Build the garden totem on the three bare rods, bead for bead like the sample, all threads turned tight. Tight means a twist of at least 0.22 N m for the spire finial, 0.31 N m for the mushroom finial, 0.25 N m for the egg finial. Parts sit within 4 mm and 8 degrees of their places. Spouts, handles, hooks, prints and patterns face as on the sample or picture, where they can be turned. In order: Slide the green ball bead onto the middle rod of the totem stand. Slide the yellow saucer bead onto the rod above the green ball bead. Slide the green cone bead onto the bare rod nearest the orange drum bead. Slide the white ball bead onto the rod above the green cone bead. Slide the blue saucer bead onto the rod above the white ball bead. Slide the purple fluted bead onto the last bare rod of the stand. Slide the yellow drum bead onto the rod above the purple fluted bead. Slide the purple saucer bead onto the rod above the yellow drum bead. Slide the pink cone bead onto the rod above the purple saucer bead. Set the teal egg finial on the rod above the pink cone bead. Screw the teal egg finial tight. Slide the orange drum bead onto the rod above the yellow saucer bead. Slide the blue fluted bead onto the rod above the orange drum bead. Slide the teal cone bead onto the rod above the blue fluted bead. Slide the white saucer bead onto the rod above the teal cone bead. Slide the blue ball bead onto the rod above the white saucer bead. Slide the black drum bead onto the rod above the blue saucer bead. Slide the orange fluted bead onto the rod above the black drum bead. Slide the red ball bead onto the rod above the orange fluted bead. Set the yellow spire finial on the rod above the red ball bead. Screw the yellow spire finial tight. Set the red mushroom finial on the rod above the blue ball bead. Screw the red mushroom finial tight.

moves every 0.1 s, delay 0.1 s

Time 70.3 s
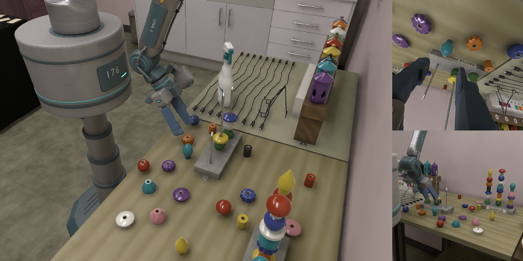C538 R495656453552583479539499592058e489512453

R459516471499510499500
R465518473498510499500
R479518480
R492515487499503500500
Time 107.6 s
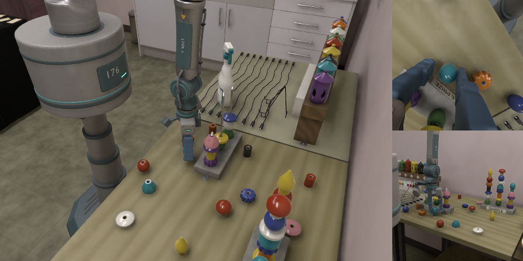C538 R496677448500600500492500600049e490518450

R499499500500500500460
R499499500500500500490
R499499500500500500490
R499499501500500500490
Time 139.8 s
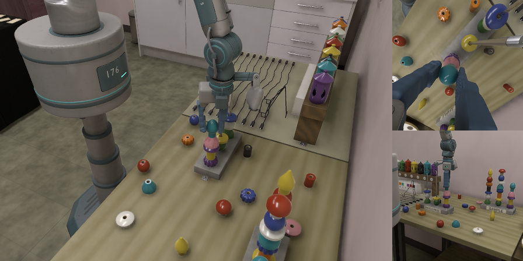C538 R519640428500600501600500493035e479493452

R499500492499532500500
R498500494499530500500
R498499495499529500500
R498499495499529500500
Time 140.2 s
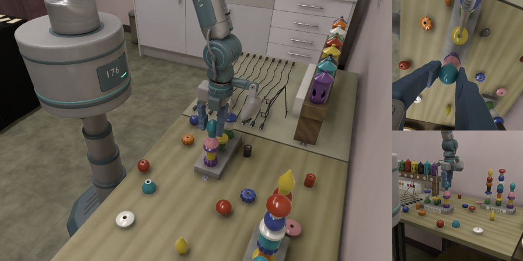C538 R519641426500600500587500451035e478494450

R498499496500530500500
R498498497500530500500
R497498496499530500500
R497498497499528499500
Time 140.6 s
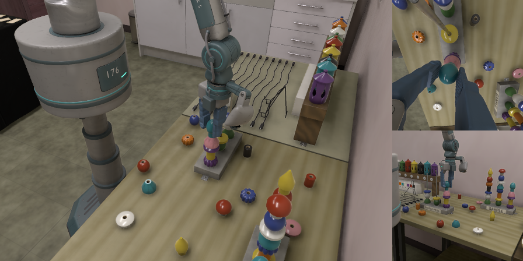C538 R517641424499600501562501421035e478494449

R499498499499519499500
R501498499
hold
hold
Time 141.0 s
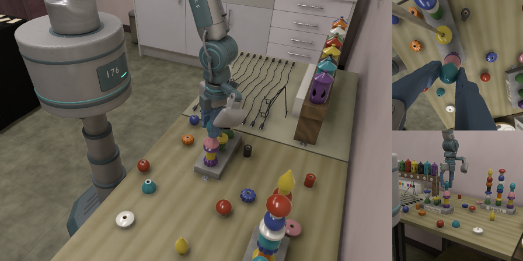C538 R516641424500600500545500411035e477493449

R502498498500503499510
hold
R502498498
hold
hold
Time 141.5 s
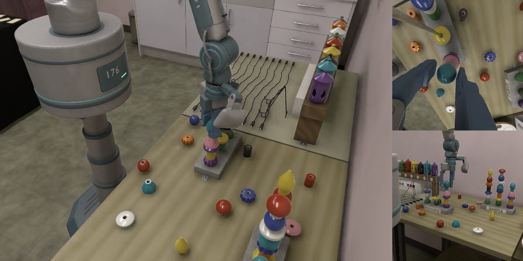C538 R517641423500600500544500410045e477493449

hold
hold
hold
R500491500
R500481499
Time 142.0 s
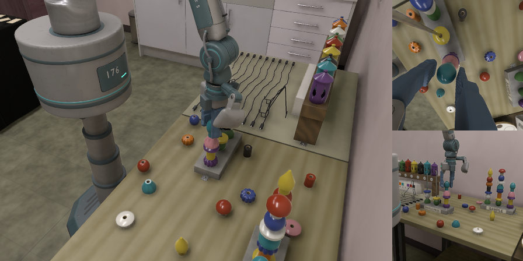C538 R517641423500600500543500410045e477493449

R498470501
R496464504
R494465506499496498500
R491472509498492497500
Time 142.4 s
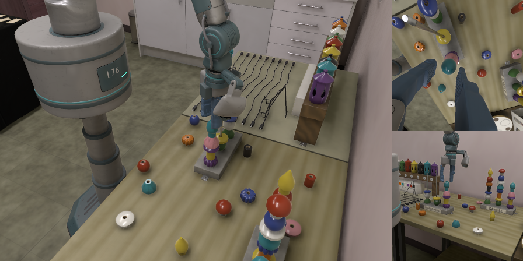C538 R517629423501600500543499410045e473485452

R486482516497488496500
R482490522497484496500
R482498526497482496500
R485504526497482497500
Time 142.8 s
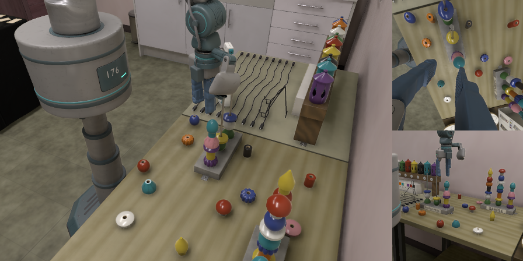C538 R511621429507600496558493419045e466474457

R490507524497482497500
R493509523496482497500
R495510521496482498500
R496511521496482498500
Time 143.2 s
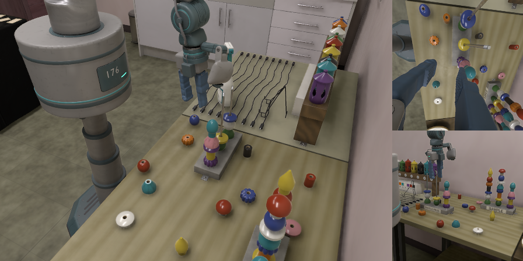C538 R507624440513599493577486438045e467473462

R498511520495482498500
R498511519494482498500
R499511518494483498500
R500511517494482498500
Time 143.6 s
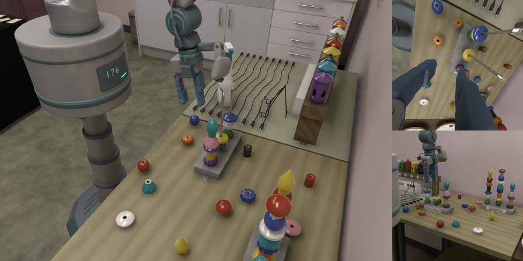C538 R506630448518598490590479462045e471475465

R500511517494482499500
R501511516493483499500
R501512516493483499500
R501511515493482498497
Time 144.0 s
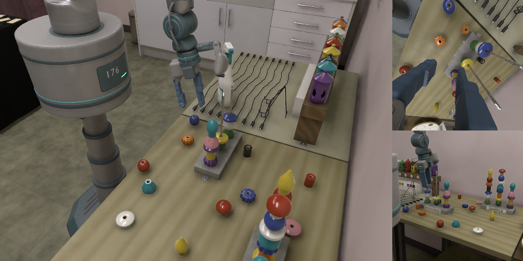C538 R507635455523596486596475490045e477479469

R501511515493482498500
R501511515493483499500
R501511515492483499500
R501511515492483499500
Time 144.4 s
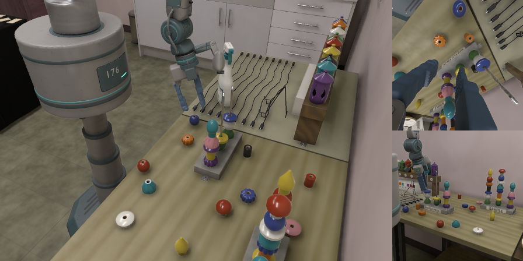C538 R508641462529594483595474518042e484485474

R502511515492483499500
R501511514492484500500
R501512514492484500500
R502512515492483499500
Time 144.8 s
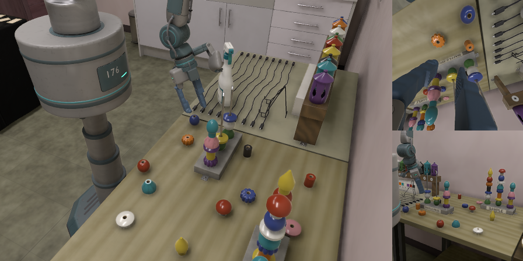C538 R509646468534592479587478544042e490493481

R502512515491483499500
R501512515491484499500
R502513515491484499500
R503514515491484499500
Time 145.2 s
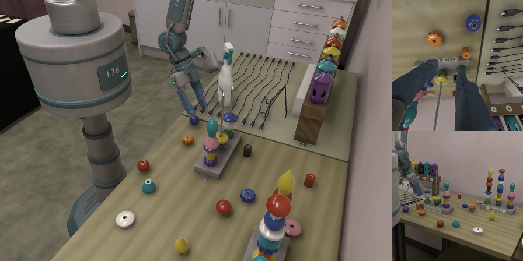C538 R510652475541588476572485567042e496501489

R504515515491484499500
R504515514491484499500
R504515512491486499500
R504515510493489498500
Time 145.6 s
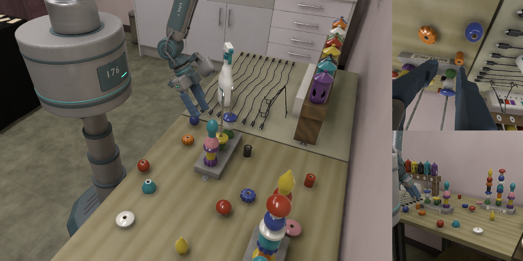C538 R512659482547584475554495584042e500512497

R504514506496494499500
R505511502499497499500
R503506500
R500501499500500500500
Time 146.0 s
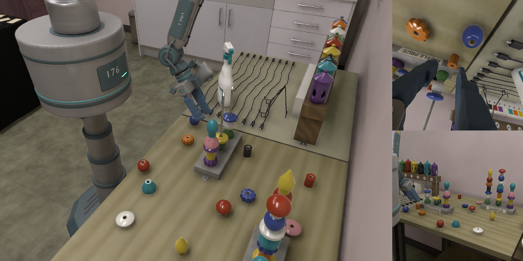C538 R515665485551582475544500590042e503521501

hold
hold
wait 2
R498499499
hold
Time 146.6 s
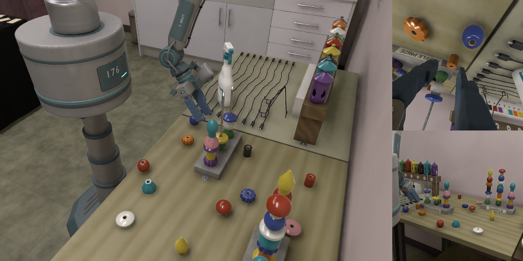C538 R515666484551582475544500590042e503521501

hold
hold
R502506498
R506515497
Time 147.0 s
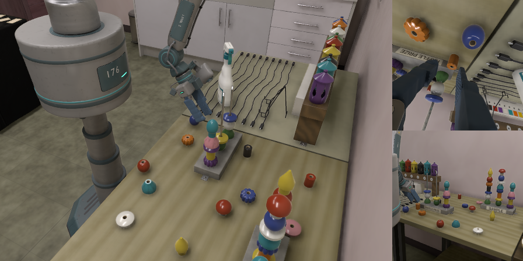C538 R515666484551582475544500590042e503521501

R512523494
R515527492
R512523492
R507515493
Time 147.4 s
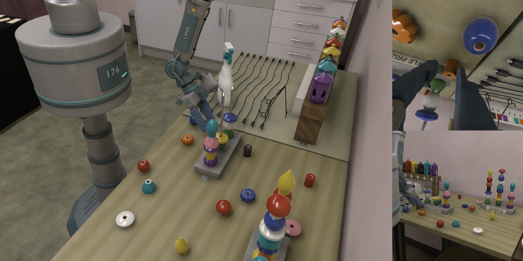C538 R521677482551582474544500590042e505530498

R503506496
hold
R499499500
R499499500500500500460
R499499499500500500460
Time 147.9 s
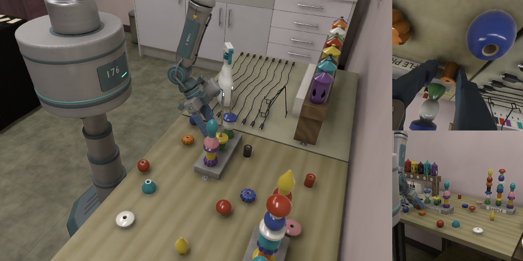C538 R522680480551582475544500590042e505534496

R499498499500500500460
hold
R499498500500500499471
hold
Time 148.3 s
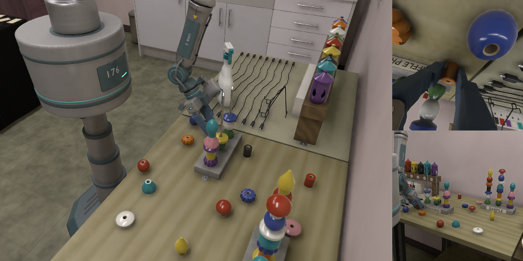C538 R522680480551582475544500590028e505534496

R499499500500500500500
hold
hold
hold
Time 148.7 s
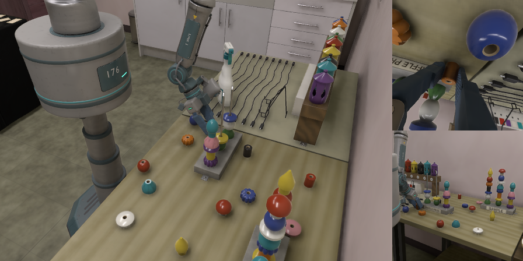C538 R522680480551582475544500590028e505534496

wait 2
R498491500
R498482500
R499470500501499500500
R499460500502498501500
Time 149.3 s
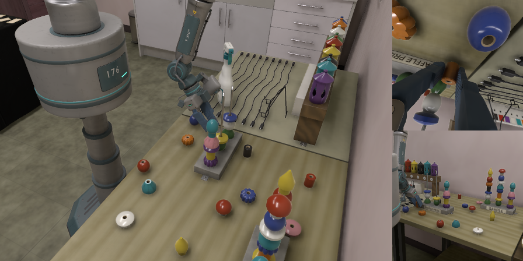C538 R522675480551582475544500590028e505531496

R499453500503497501500
R499450500503495501500
R499449501504494501500
R499448501504493501500
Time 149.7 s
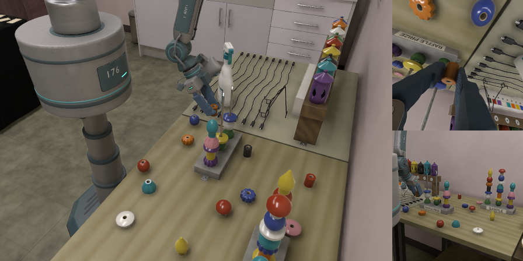C538 R522655480552584481538497592028e500510492

R499448500503492501500
R500448497502492500500
R501450492501493499500
R502452485500494498500
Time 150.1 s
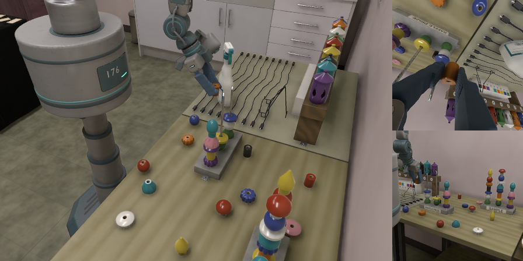C538 R522633480553584490528494596028e487486487

R503455476499495498500
R504460468498497498500
R505468461497499498500
R506475457496501498500
